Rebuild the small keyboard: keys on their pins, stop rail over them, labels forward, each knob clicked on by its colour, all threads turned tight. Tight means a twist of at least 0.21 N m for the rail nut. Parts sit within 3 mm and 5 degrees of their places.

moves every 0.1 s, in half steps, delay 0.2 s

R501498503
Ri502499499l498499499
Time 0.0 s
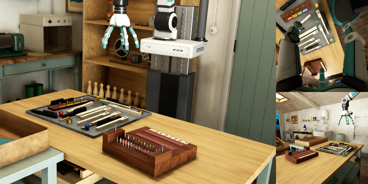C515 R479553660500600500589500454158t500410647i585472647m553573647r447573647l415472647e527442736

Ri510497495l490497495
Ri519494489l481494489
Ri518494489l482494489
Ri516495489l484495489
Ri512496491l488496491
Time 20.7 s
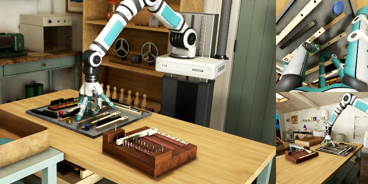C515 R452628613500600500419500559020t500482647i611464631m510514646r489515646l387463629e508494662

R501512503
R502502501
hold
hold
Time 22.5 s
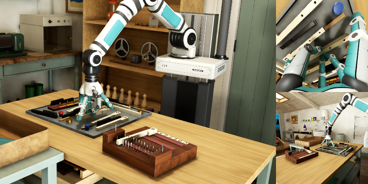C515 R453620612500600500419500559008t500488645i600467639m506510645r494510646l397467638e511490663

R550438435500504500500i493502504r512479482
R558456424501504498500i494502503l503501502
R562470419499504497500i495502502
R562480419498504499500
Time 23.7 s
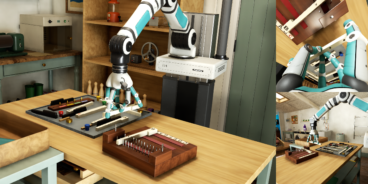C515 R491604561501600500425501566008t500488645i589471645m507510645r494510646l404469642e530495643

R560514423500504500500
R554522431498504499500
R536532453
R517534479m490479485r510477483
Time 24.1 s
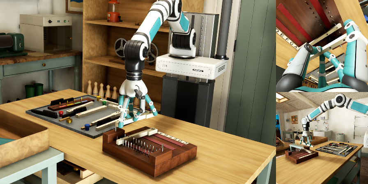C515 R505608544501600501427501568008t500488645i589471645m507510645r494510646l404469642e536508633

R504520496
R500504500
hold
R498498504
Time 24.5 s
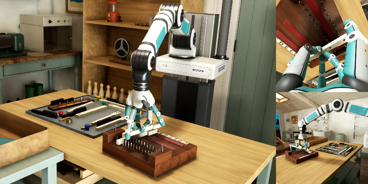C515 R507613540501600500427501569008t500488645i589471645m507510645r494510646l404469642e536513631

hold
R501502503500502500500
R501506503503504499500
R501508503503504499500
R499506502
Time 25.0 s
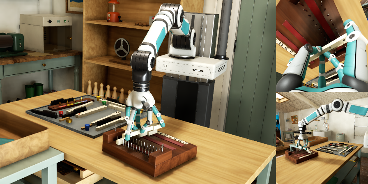C515 R507614540502600501428501570008t500488645i589471645m507510645r494510646l404469642e536514631

R500508504
R498508504
R499508502
R499506502i500500501m491479485r510477482
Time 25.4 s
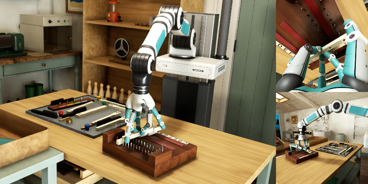C515 R507616540502600501429500570008t500488645i589471645m507510645r494510646l404469642e536515630

R500506504500498500500
R500506504
R498504504500498500500
hold
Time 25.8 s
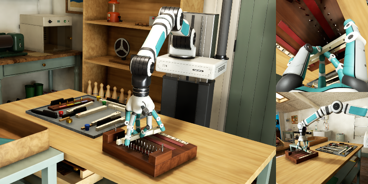C515 R507618541502600501428500570008t500488645i590471645m507510645r494510646l404469642e536517630

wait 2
Ri500500499m492479485r509476482
R501498503t500521486m492484490r507481488
Rt500508496i501500500m498494497r502493496
R499500502t500499500i501500500m500501500r500501500
hold
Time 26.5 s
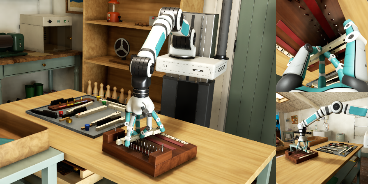C515 R507618541502600501428500569008t500487646i589471645m507510645r493510646l404469642e536517630

Rt500500499m501500499r500501499
R500492504t500500499m501500499r500500499
R500488504t500499499m502501499r499501499
R499480502t500499499m502501500
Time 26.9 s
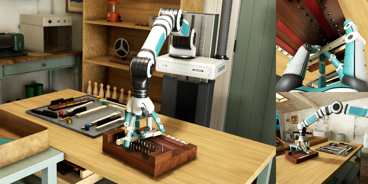C515 R507618541502600501428500569012t500485646i590471645m508511645r493512646l404469642e536517630

R499478502r499501500
R499482502i501499499l499500499
R500492504t500499501i512496493m501501501r498502501l492497494
Rt500498501i515495491m501502501l488496491
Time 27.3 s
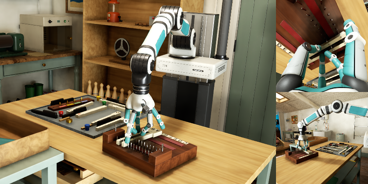C515 R507615540502600501428500569015t500484645i590471645m509512645r492512645l404469642e536515630

Rt500498501i515495490m501502501r498502501l489496492
R498496504t500497501i512496491m502503501r497503501l491497492
R496480507500496500500t500494501i509497492m504505501r496505501l494498495
R493462514500488500500l497499497
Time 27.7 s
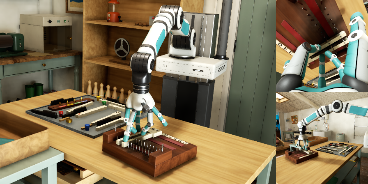C515 R507614541502600502428500569021t500481646i608465634m511515646r489515646l391465633e536515630

R481460538498468499500i504499497r498503500l496499496
R468468560496448498500m501502500
R461476570499438497500
R460484572499436497500l498499498
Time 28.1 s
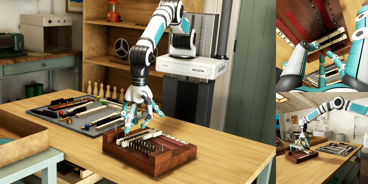C515 R503608548502600501414501550030t500477647i613463629m514518647r487519647l390464632e535504636

R459490574499434497500
R459492574499434497500
R460492572501434498500l496499496
R460494572501434498500
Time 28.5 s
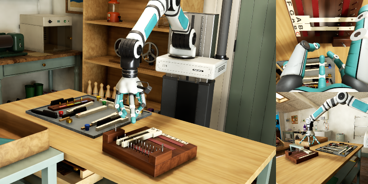C515 R495605563503600501400503503031t500477647i613464629m514519646r487519647l390464632e531494644

R460496572501434498500
R460496572502434496500
R460496572502434496500
R459498574502434496500
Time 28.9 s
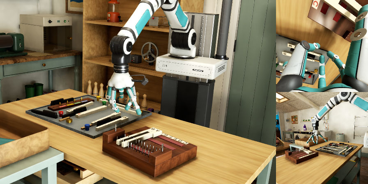C515 R485604581504600504414506449031t500477647i613464629m514519646r487519647l390464632e528488651

R462498573503434499500
R462498573503434499500
R462498573503434499500
R462502573503434499500
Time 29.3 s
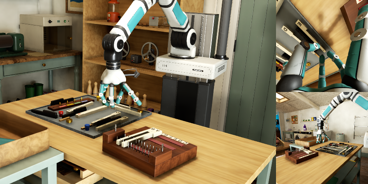C515 R476604597503600507450507414031t500477647i613464629m514519646r487519647l390464632e525483658

R461502570503434499500
R461504570504434500500
R462506573504434500500
R462508573504434500500
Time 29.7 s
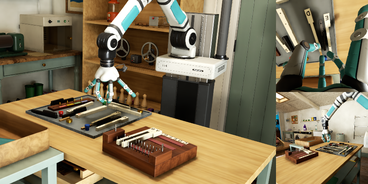C515 R467606612500600510498510400031t500477647i613464629m514519646r487519647l390464632e522480664

R462510573502434501500
R462514573502434501500
R462522573504434502500
R463530571504436502500
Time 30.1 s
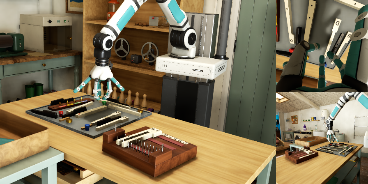C515 R460608626496599510541511409031t500477647i613464629m514519646r487519647l390464632e519478671

R466544564503440504500
R473556556503448504500
R482556536502468501500
R495546515500488500500
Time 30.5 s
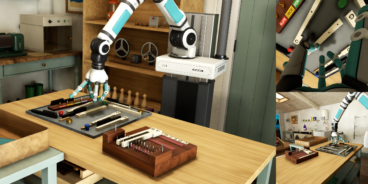C515 R452618640490599509576513436031t500477647i613464629m514519646r487519647l390464632e514480674

R500524504
R501506503
hold
R502498501
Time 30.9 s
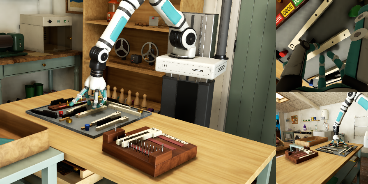C515 R451624642489599508579513441031t500477647i613464629m514519646r487519647l390464632e510483673

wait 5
R501510498500498500500
R502522496
R501526498
R502522501
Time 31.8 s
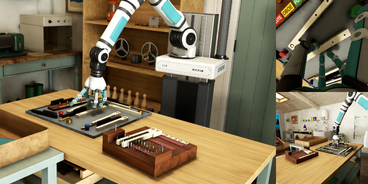C515 R451627641489599508580513441031t500477647i613464629m514519646r487519647l390464632e509484672

hold
R501502503
hold
hold
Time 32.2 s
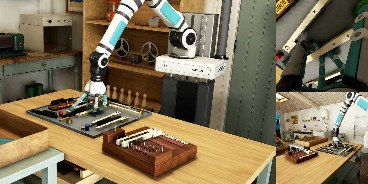C515 R451630641489599508580513441031t500477647i613464629m514519646r487519647l390464632e508486671

R502500501t500502500m499499500r501498500l498499498
R502502501t500506500m497496500r503496500
R502502501r503496500
Rt500506500m497496500r503496500
Rt500502499m500499500r501499500l498499498
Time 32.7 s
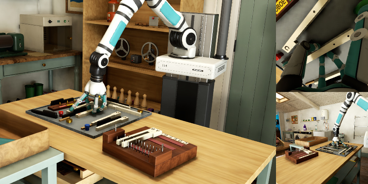C515 R451631641489599508580513441025t500480647i613464629m512517647r488516647l389464631e508487671

Rt500513493i498500501m494492495r506491494l499500499
R501494503t500523485i496501504m488483488r512483488l502501502
R499486502t500530478i494502505m484478482r516477481l505502505
R500476500i494502505m487478484r514477483l507502506
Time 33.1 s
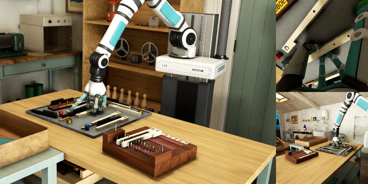C515 R451630641489599508580513441020t500482647i611464631m510516646r491516646l390464632e508486671

R502468501t500528480i494502505r511477484l507502506
R504452500500502500500i494502505m490478485l506502504
R505438494500508500500i494502504l504501503
R515430474500528500500i494502504r510476484l504501502
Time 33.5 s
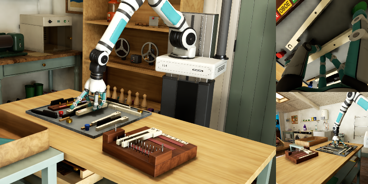C515 R451623641489599508579513441018t500483646i604466636m508515645r493515646l398467638e511482673

R527432453500548500500i494502504m491477485r509476484l505501503
R533446443498560499500i493502504l503501502
R535462439498564499500l504502503
R535474439498564499500
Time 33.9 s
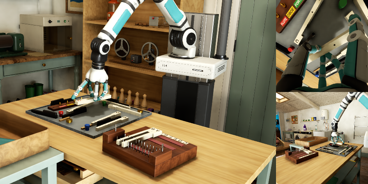C515 R455611634491599510562513422018t500483646i598468641m508515645r492515646l402468641e518477673

R535480439496564498500i496501502m492477485r508475484l502501501
R534484441496566498500i496501502m492476485l499500499
R534488441498566499500
R535490439497564501500m493476485r508475484l501500500
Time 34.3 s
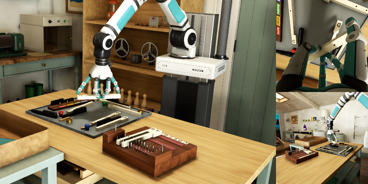C515 R463605620497599511517512402018t500483646i592470644m508515645r492515646l405470643e521479668

R534492441497564501500
R534494441496566500500i499501500m494476485r507475484l504501502
R534496441496566500500
R534496441497564501500l504501502
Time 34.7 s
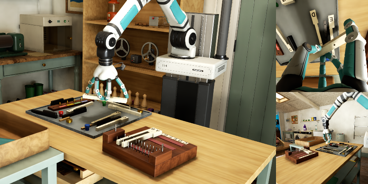C515 R471604606502599510468510406018t500483646i590470645m508515645r492515646l406470643e523481662

R534498441497564501500
R535498439497564501500
R535498442497566501500m495476485r506475484l502501501
R535500442499566502500
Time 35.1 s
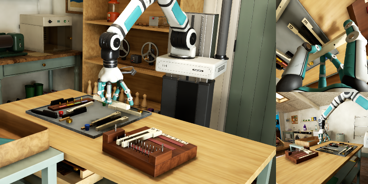C515 R478603592505600506427508432018t500483646i589471645m508515645r492515646l409471645e525485656

R534500441499564502500
R534502441499564502500m496476486r505474485
R534500441497566501500
R535502442499566502500
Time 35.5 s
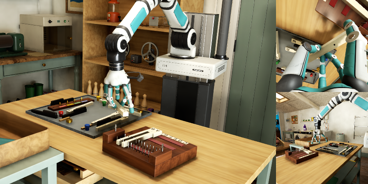C515 R486604579506600503403507475018t500483646i589471645m508515645r492515645l411471645e528489650

R534504441499564502500
R534506441499564502500
R534508441499566502500m497476486r504474485
R533514443499564502500
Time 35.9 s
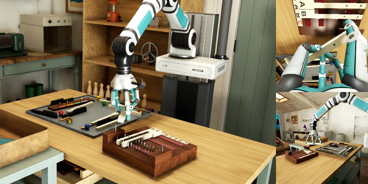C515 R494605563505600500405505530018t500483646i589471645m508515645r492515646l411471645e531494644

R530520448499558502500
R521526466499540502500
R511530483500522500500m498476487r503474485
R503518495
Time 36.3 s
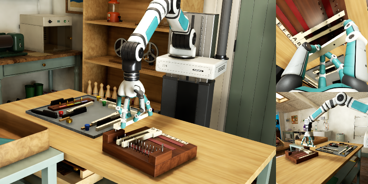C515 R501609552504600498423504564018t500483646i589471645m509514645r492514646l411471645e533502638

hold
hold
R500498504r502474485
hold
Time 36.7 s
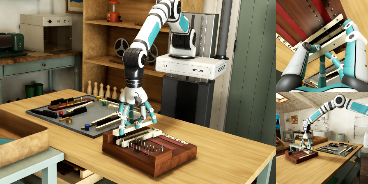C515 R501613551504600498427504569018t500483646i589471645m509514645r492514646l411471645e533504637

R498502504497500501500
R497506505496500500500m499476487r501474485
R497508505496500498500
R498508504
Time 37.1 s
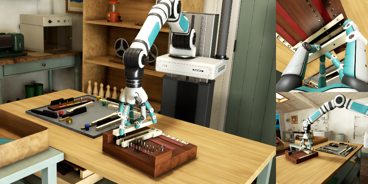C515 R501614551503600497427504568018t500483646i589471645m509514645r492514646l411471645e533503637

R499508502
R499506502m500476487
R501506503
R500508504
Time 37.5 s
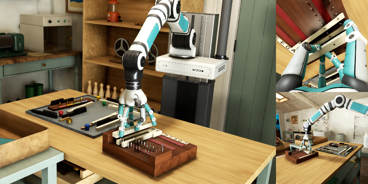C515 R501616551504600496427506568018t500482646i589471645m509514645r491514646l411471645e533504637

R500508504m501476488r500474486
R499508502
hold
hold
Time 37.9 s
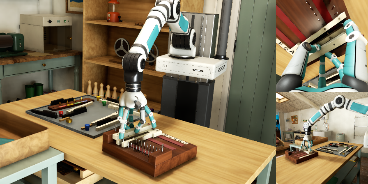C515 R501618551504600496427506568018t500482646i589471645m509514645r491514646l411471645e532505636

R499502502500502500500t500523486m498482491r503480489
Rt500508496m500494498r501493497
Rt500499500m501500500r499500500
R500502504m501500500r499500500
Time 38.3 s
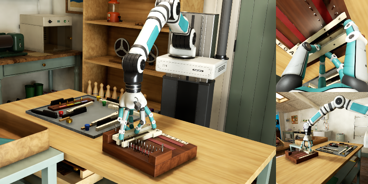C515 R501618551504600496428506569019t500482646i589471645m509515646r492514646l411471645e532505636

R500500504t500499500m501500500r499500500
R500494504m501500500r499500500
R500484504t500497499m503502499r497502499
R501476503t500497499
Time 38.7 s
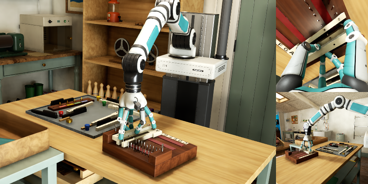C515 R501618551504600496428506569023t500480647i589471645m509516646r491516646l411471645e532505636

R499482502
Ri510496494m502501501r498502501l489496494
Rt500500501i516495491r498501501l484495490
Rt500500501m501501501l484494489
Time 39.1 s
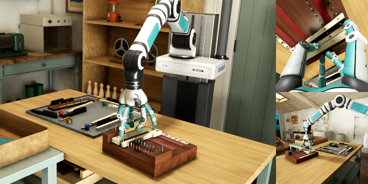C515 R501615551504600496428506569028t500477646i589471645m512518645r488518645l411471645e533504637

Ri511496492m501501501l488496491
Ri509497492l490497492
R500496504i508497493
R497496505
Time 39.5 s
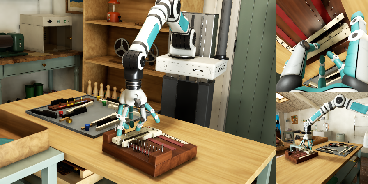C515 R501615551504600496428506569030t500477647i607465634m513519647r487519646l392465633e533504637

Rl498499498
hold
hold
R500478504500496500500t500504500m498497500r501498500
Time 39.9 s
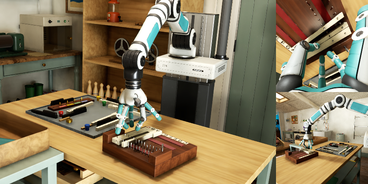C515 R501615551504600496428506569030t500477647i613463629m514519647r487519646l388463629e533503637

R497460510500488500500t500505500m497496500r502497500
R489460522500468500500t500505500m497495500r502496500
R483472534500450500500t500501499m499499499r500499500
R481480539499440502500t500505497i499501502m497496497r502496498l502501502
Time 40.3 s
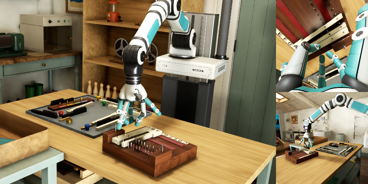C515 R500608554504600497417505555022t500482647i613463629m511515647r488516646l387463629e533499639

R480486541501436503500t500501500i501500500m499499500r501499500l499500500
R480490541502436501500t500501500i499500500m499499500r501499500l500500501
R480490541502436501500t500505498i498500502m497496498r503496498l503501503
R480492541500436500500t500512493i494502505m493490494r507491494l506502505
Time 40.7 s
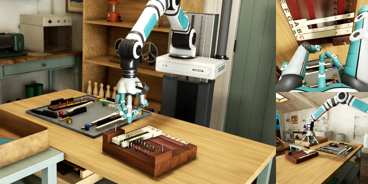C515 R496606562504600499402504517018t500483646i612464630m510514646r489514646l387463629e531494644

R480494541499436502500t500510494i494502505m494492495r506492495l506502505
R479496543501436503500t500504498i493503506m497496498r503496498l506502505
R480496541502434501500t500490506i503499497m504507504r497506504l495498495
R481498539500434500500i507498494
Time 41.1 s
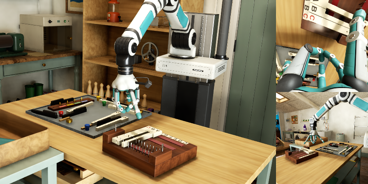C515 R491605572503600501407503462002t500493641i602467638m506507642r493507642l394466635e530490648

R480498541499436502500i508497493
R481496542499436502500
R481496542500436500500
R480500541500436500500i503499497
